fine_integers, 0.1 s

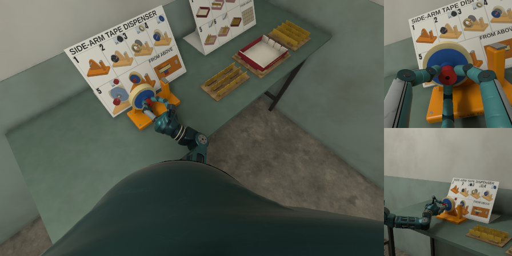R 549 72 109, 87 50 0, 34 -60 -72, 26, tips 0 -22 151, 18 11 152, -18 10 152. Base. Camera 95 -12 706, 47 -9 -88, -18 -98 0
54865,7219,10942,-17440,2494,-13792,2577,0,-2154,15149,1829,1056,15186,-1810,1045,15161,0,0,0

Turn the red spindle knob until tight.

54769,7238,11041,-17358,2541,-13775,1168,0,-1654,14949,1129,656,14886,-1110,645,14861,-15,-1,0
